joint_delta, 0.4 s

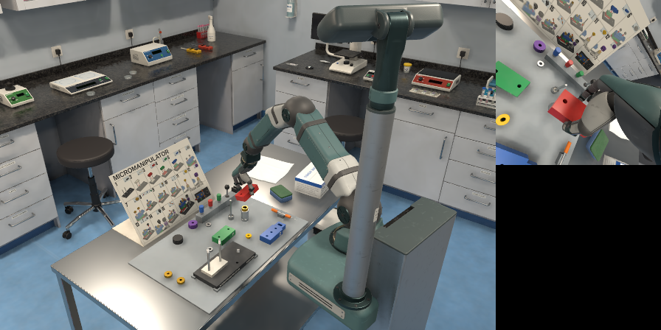R joints 13 54 81 22 -20, 668 -142 151, -27 -15 -95, 96 5 -28, 30, tips 16 16 124, 15 76 126, 6 45 62. Torso joints 840. Base. Camera -471 875 1125, 65 -58 -49, -67 -74 0

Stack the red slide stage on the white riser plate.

R434474499642231485t499511498i501489499m500499501
